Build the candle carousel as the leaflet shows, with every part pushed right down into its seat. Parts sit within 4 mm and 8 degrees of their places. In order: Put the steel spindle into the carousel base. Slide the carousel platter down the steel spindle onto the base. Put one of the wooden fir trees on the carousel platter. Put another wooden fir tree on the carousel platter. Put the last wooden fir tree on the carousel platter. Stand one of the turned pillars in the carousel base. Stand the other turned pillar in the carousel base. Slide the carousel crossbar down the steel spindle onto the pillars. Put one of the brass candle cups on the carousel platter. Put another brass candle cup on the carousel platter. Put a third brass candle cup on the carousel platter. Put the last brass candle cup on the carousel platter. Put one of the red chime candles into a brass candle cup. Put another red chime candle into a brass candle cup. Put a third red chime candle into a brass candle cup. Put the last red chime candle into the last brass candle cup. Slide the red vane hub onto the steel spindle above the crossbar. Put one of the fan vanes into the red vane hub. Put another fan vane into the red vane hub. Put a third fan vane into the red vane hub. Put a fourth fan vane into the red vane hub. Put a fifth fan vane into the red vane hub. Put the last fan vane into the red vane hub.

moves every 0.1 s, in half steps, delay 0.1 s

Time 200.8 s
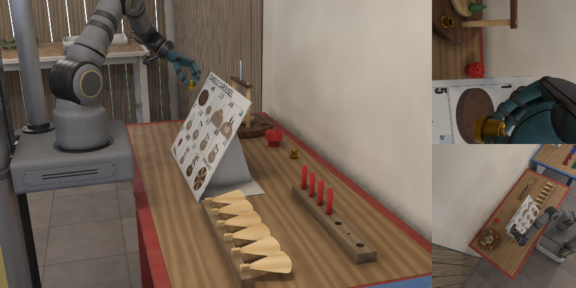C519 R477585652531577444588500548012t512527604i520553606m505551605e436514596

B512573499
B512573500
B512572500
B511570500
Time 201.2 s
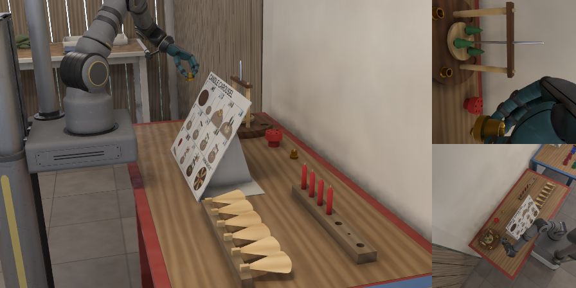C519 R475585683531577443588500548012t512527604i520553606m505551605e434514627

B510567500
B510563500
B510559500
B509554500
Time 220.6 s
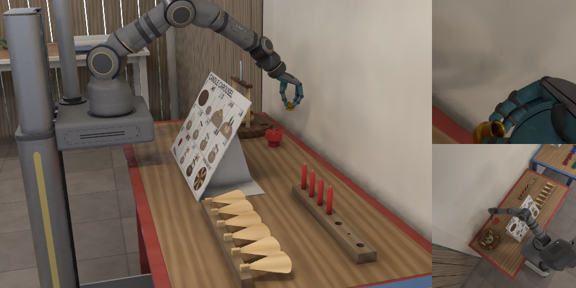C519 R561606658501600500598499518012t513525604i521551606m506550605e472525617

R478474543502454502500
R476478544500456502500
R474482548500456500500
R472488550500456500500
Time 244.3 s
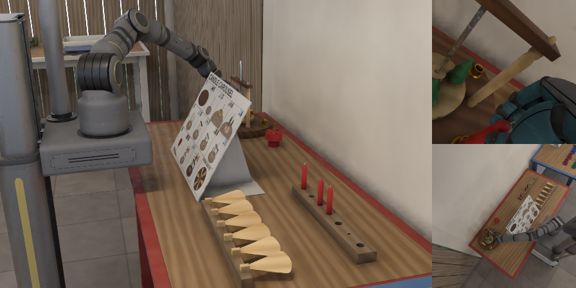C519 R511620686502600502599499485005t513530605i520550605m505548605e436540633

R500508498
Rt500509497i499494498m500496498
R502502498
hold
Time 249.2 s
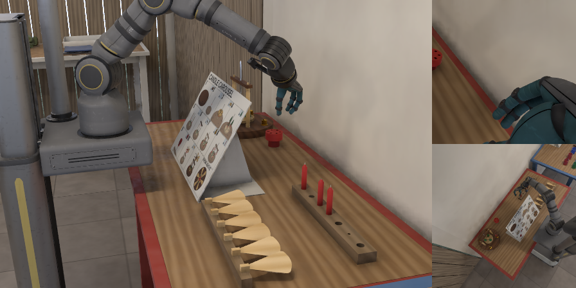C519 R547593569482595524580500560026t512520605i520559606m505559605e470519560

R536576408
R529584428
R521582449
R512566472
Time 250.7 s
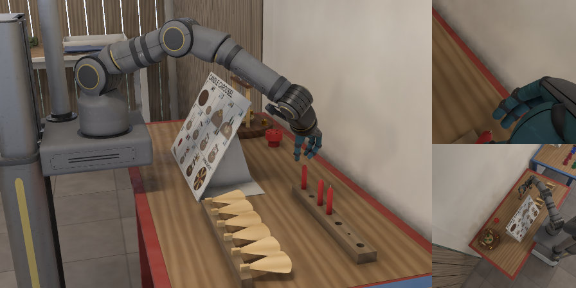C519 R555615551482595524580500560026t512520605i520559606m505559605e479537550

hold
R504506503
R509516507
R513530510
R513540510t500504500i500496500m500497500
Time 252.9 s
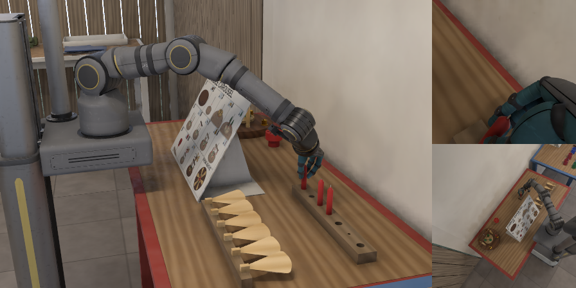C519 R557629553482595524580500560008t513527604i520548605m505548605e482548550

Ri499494498m499494497
Rm499492497
Rt501512496
hold
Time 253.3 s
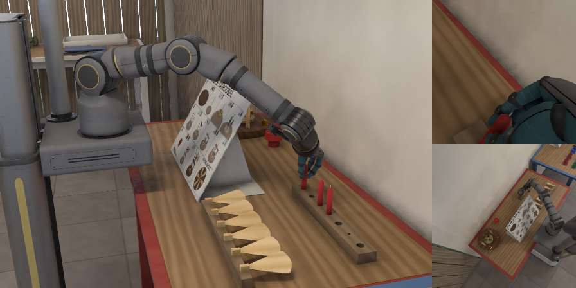C519 R557629553482595524580500560006t513529604i520548605m505548606e482548550

Rt501510497m500494497
hold
R500498500
R500486500i499495498
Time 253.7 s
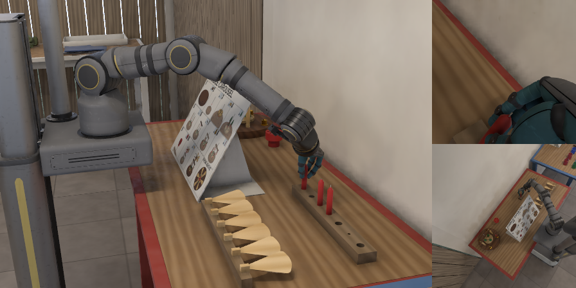C519 R557629553482595524580500560006t513529604i520548605m505548606e482548550

R500472500e498480512
R499458506e496468515
R498450516t501509498i499496499
R495444539m500495498
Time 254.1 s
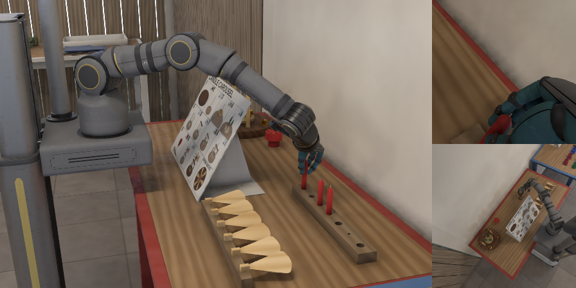C519 R557625554482595524580500560006t513529604i521548605m505548605e482545551

R492442564500500500500t501509497
R488438588
R485434603t501510496i498495498m499494497
R480432612500502500500t501511496i498494497m499493496
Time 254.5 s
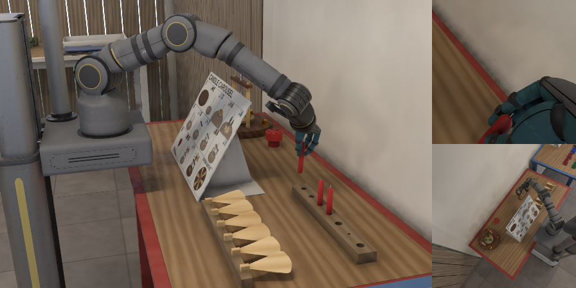C519 R556613566483596524580500559007t513529604i521548606m506548606e478530559

R475434614t501513496i498493497
R469438613
R462440612500502502500i499494498
R456444611500504502500
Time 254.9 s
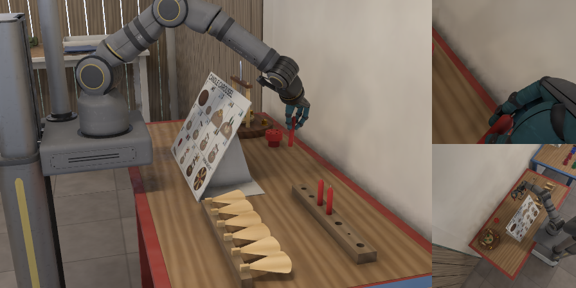C519 R551601587483596524581499558006t513529604i520548605m505548605e470517568

R448450610
R442456609500504500500
R438462609
R436470611500504500500
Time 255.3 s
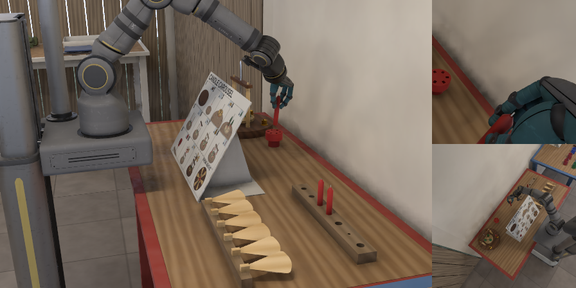C519 R541592607484596524583500556006t513530604i520548605m505548605e460508575

R436478613500504502500
R439484615500504502500
R441488617
R445492618502504500500
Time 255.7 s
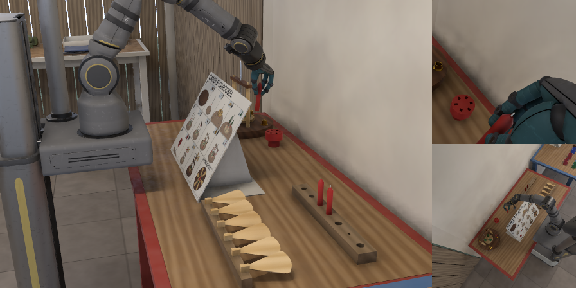C519 R529588628484596525584500554006t513530604i520548605m505548605e451504580

R447496620502504500500
R452500621500504500500t501508498i499496499m500494498
R454504623500504500500t501509497i499495498m500494497
R458506625t501508497
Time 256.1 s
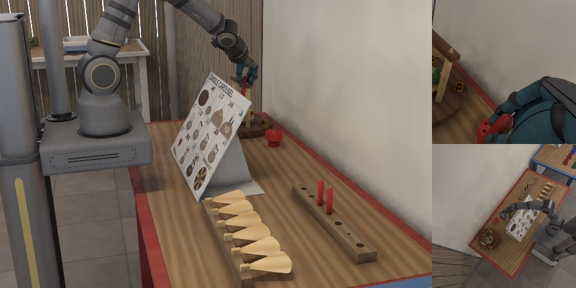C519 R519588651485596525585500552006t513529604i520548605m505548606e449504588

R460508624502504500500t501509497
R462512624t501510497
R464516624500504500500t501511497
R466522624500504500500t501512496i498495498m500493497
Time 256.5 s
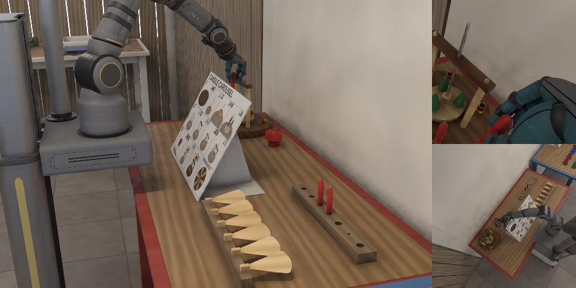C519 R512590674485595526586500550006t513529604i521548605m505548605e446509602

R466526624t501513496
R468532621i498494498
R469540619e475578588
R475554612t501512496e481590585
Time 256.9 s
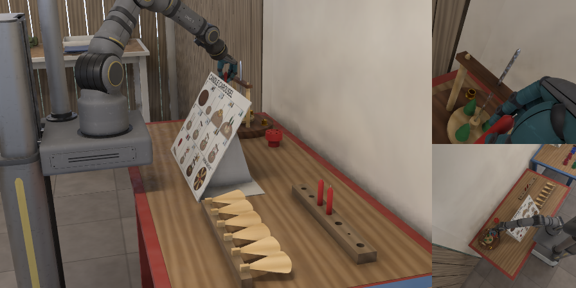C519 R505595697485595526587500549006t513529604i520548605m505548606e443520618

R476568606e488600574
R481580585e500598559
R488586562502502500500e506594544
R494574533
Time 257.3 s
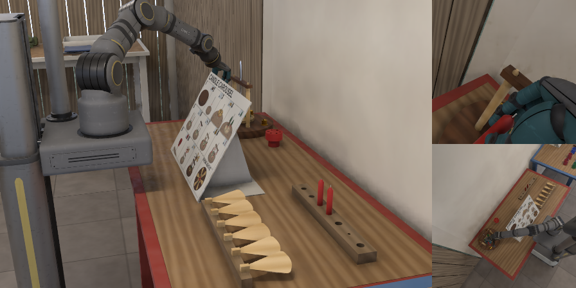C519 R500607715485596525587500549006t513530604i520548605m505548606e441538630

R500554514
R502528502t501510497i499495499
Rt500508498m500494497
hold
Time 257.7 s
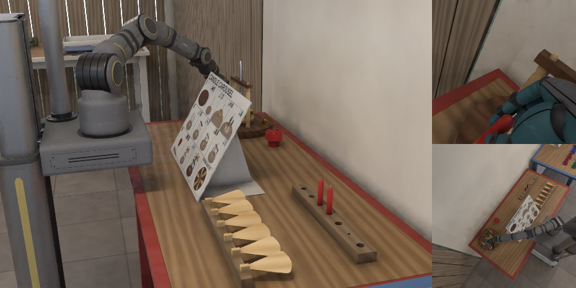C519 R500617719485595526587500549006t513529604i520549606m505548606e442544632

Rt500508497
Ri499496498
hold
hold
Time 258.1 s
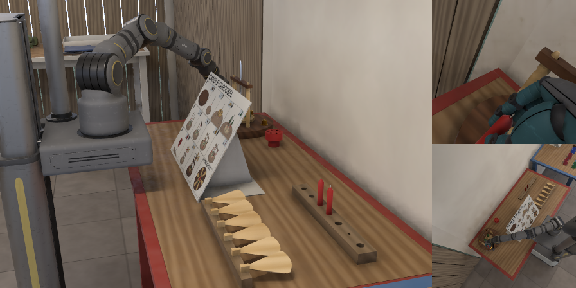C519 R500617719485595526587500548007t513529604i520548605m506548605e442544632

R501498496
hold
hold
R502498498t501510497m499494497
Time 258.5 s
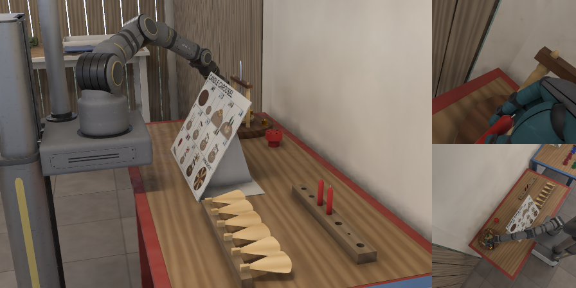C519 R500617718485595526587500548007t513529604i520548605m506548605e442543632

hold
hold
R500498498500500498500t501511497
R500500500497500494500
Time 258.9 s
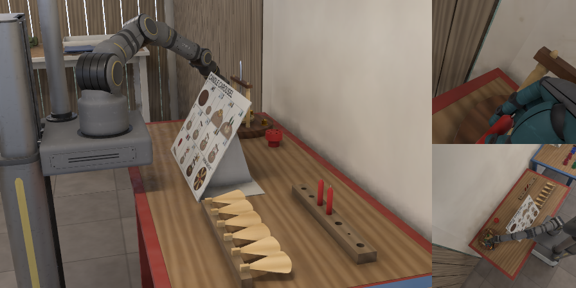C519 R500617718485595526587500548007t513529604i520548605m505548605e442543632

R500502500495500493500
R500504500493500491500
R500504498493500491500
R500504500495500491500
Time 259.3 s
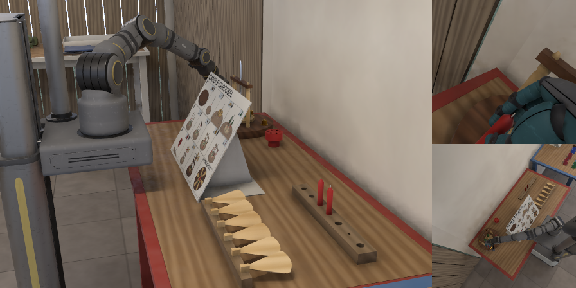C519 R500617718490597523587497549006t513529604i520548605m505548605e440545633

R502504500497500492500
R500506500
R502506498
R502506498
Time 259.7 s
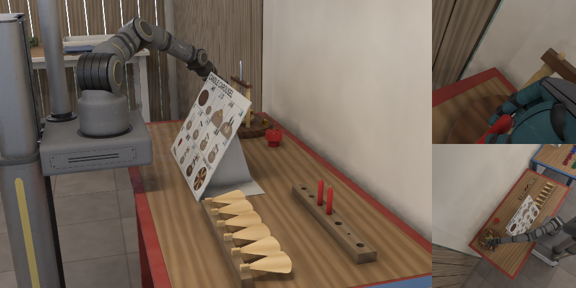C519 R500619719494598521587495549006t513529604i520548605m505548605e438547634

R502506498
R502508498
R500510498
R500510498
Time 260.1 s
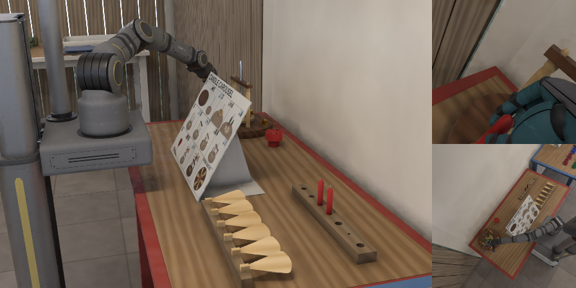C519 R500620719494598521587495549006t513529604i520548605m505548605e439548634

R500512498
R502512498
R502510498
R502508498
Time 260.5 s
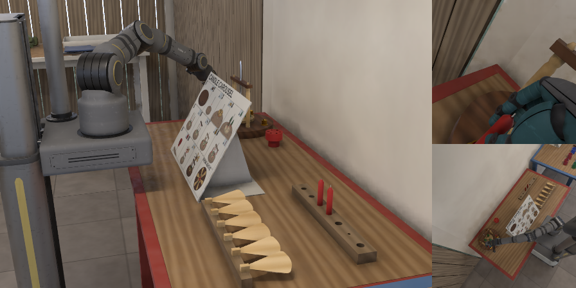C519 R500623719494598521587495549006t513529604i520548605m505548605e439549635

hold
hold
Rt501511496i499495498m499492496
Rt501512495i499494498
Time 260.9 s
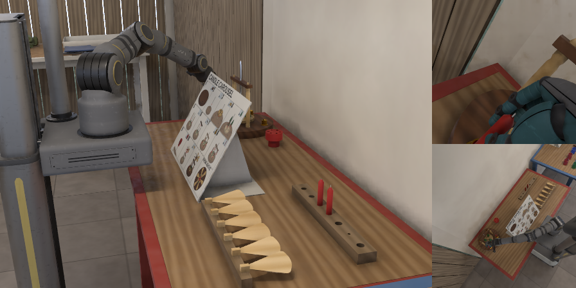C519 R500623719494597521587495549006t513529604i520548605m505548605e439549635

hold
Rt501512496
Rt500506498i500497499m500496498
Rt500500501i499500500m501500500
Rt500499500i500501500m500501500
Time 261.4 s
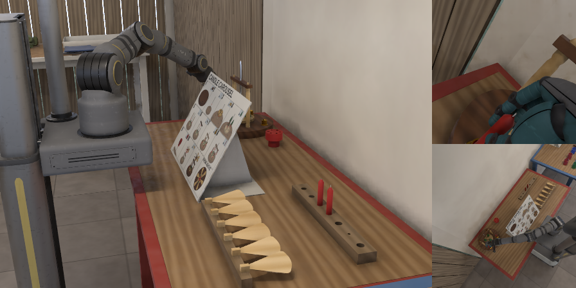C519 R500623719494598521587495549007t513529604i520548605m504548605e439549635

Rt500499500i500502500m500502500
Rt500498500i500503500m500503500
Rt500497500i500503500m500503500
Ri500503500m500503500
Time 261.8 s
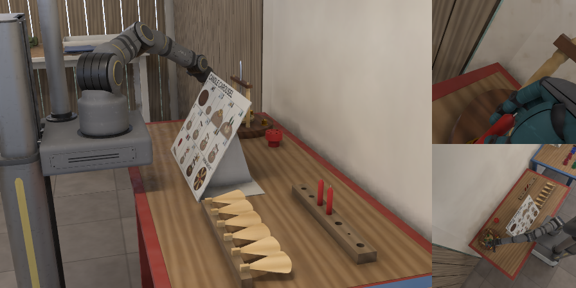C519 R500623718494598521587495549011t513527604i520551605m505551605e439549635

Ri500503500m500503500
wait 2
Rm501501500
hold
Rt500499500
hold
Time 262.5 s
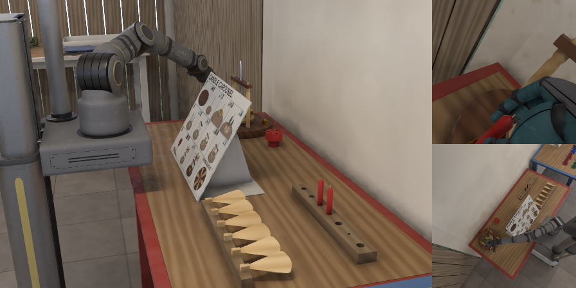C519 R500623719494598521587495549017t513524604i520554605m506554605e439549635

hold
R500484498t500496500i500504500m500504500
R500470498
R502450498i500504500m500504500
R501440496t500498500
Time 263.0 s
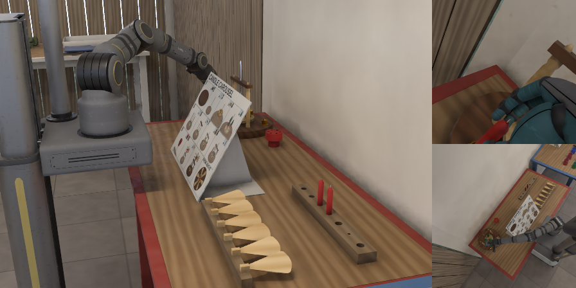C519 R500619718494598521587495549024t513521604i520558605m506558605e438547634

R503436492
R503442479
R508446457
R513446432
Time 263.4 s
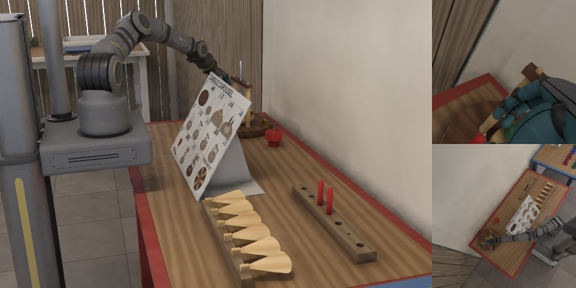C519 R501608715494597522587495549026t512520604i520559605m506559605e437537631

R518442407
R522440392
R527442385
R529444383
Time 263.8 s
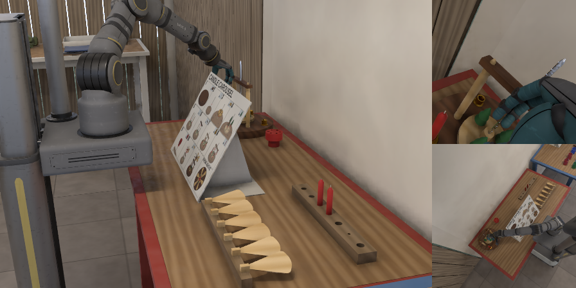C519 R505598697494597522587494549026t512520604i520559605m506559605e438520620

R531448383
R535450382
R539454380
R543458379
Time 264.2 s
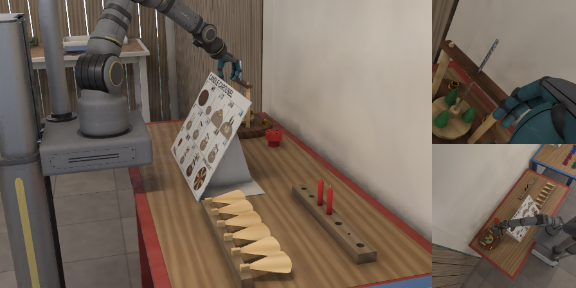C519 R511589676494597522587494549026t512520604i520559605m506559605e441508605

R544462379
R549466381
R551470382498502502500
R553474382496504501500
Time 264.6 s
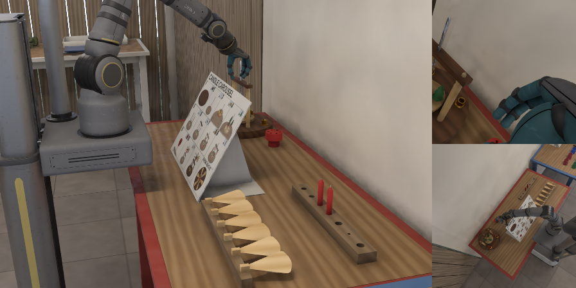C519 R519582654494598521587494548026t512520604i520559605m506559605e443503590

R553480382494508499500
R555486382492510499500
R555492382490512499500
R557494383490512499500
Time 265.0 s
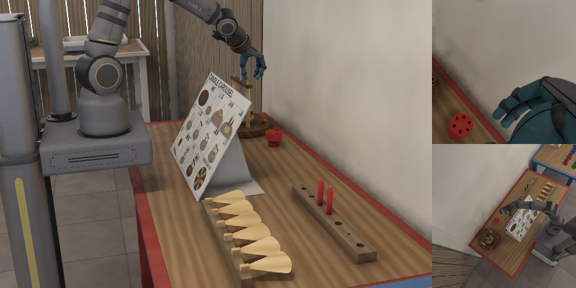C519 R529580633496598517590496544026t512520604i520559605m506559605e444501584

R555498382490512497500
R553502382488514498500e515504492
R551506380488514498500e518506496
R549510381488514498500
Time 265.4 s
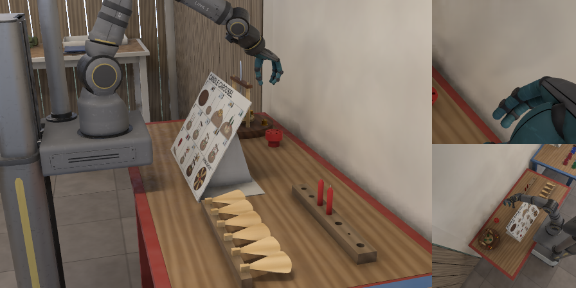C519 R539580611498599510593498536026t512520604i520559605m506559605e446502582

R546514379488514500500
R542516377490514499500
R540518378490512499500
R536522378490512499500
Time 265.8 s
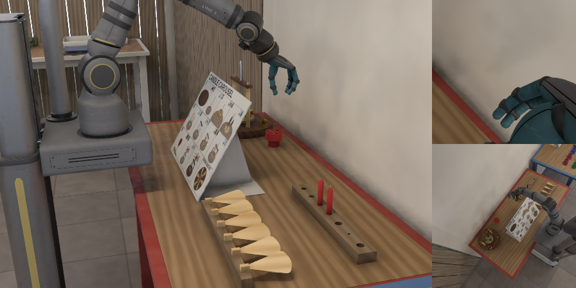C519 R546582591499600505596499529026t512520604i520559605m506559605e451503580

R534524378
R530528377496506499500
R528532375
R526536377
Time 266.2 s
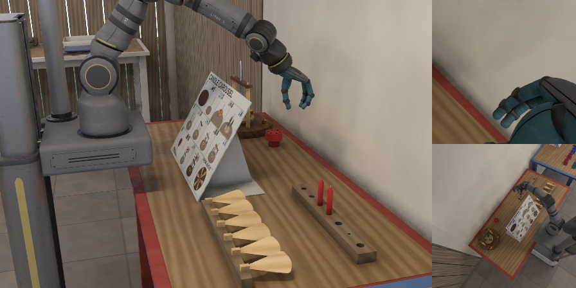C519 R553588566500600500597500524026t512520604i520559605m506559605e460508573

R524540378
R522544380
R521552382
R518560391
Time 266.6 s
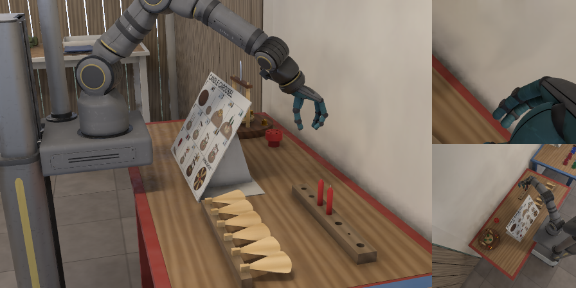C519 R558596544500600500597500524026t512520604i520559605m506559605e468516563

R514570405
R510574424
R506564453
R503546475
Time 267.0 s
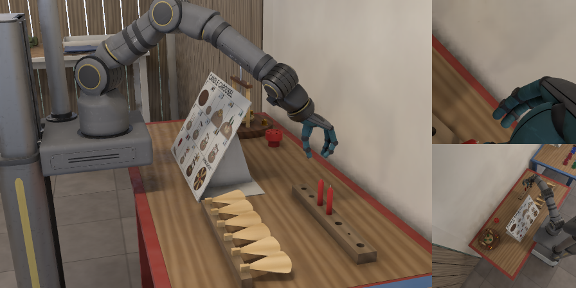C519 R560609529500600500597500524026t512520604i520559605m506559605e474527553

R501526494
R500510498
hold
hold
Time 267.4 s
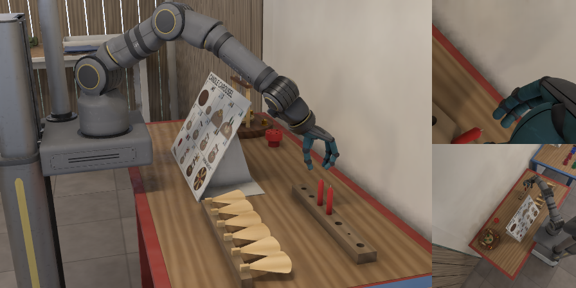C519 R560612528500600500597500524026t512520604i520559605m506559605e475528552

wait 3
R500500502
hold
hold
R504506503
R509516505
R513530506
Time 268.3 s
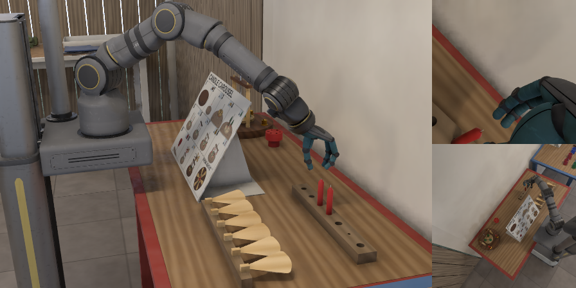C519 R560613528500600500597500524026t512520604i520559605m506559605e476529552

R515540506t500502500i500498500m500497500e518530502
R511550505i500499500m500499500
R506554501t501507499i500497499m500497499
R502546500t500503500i500497500m500497500
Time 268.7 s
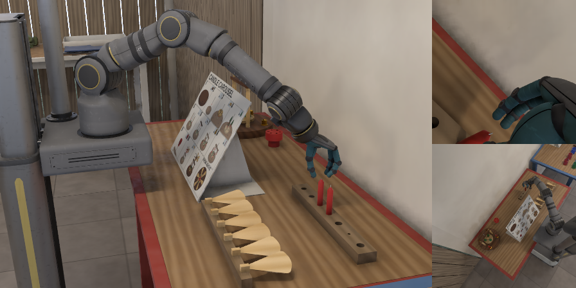C519 R563620530500600500597500524023t513521604i520558605m506557605e479535552

R500532500t500503500i500498500m500498500
R500516500t500499501i500500501
Rt500501500i500499500m500499500
R500502500t500506498i499497499m500496499
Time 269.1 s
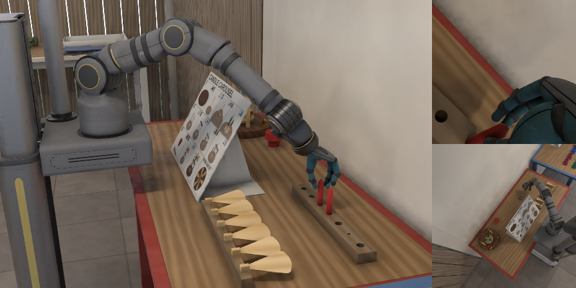C519 R563626529500600500597500524019t513524604i520556605m506555605e479538551

Rt500502500i500498500m500499500
Rt500505499i500497499m500498499
Rt500501501i500497501m500497501
Rt500502501i500496501
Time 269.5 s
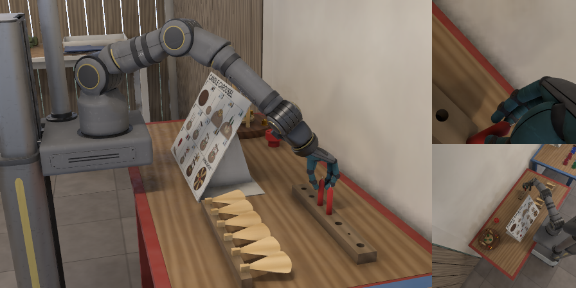C519 R563626529500600500597500524012t513528604i520553605m506553604e479538551

Rm500496501
Rt500498501i500494500m500499500
Rt500498500i500493500
Rt500501499i500495499m500499499
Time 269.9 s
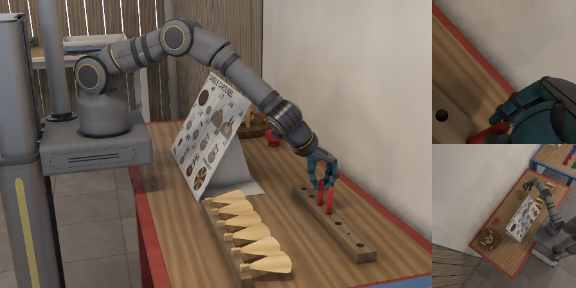C519 R563626529500600500597500524010t513527605i520549606m506550606e479538551

Rt501509498m500496499
Rt501513497i499498498m500495499
Rt501510498i499499499m500496499
Rt501509497i499497498m499495498
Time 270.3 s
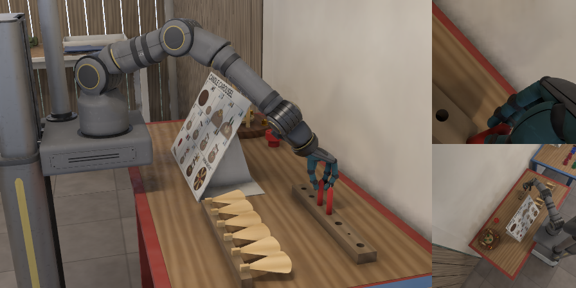C519 R563626529500600500597500524007t513529605i520547606m506549606e479538551

R500496500t501510497i499495498m499494497
R500486500
R500474500
R500464502
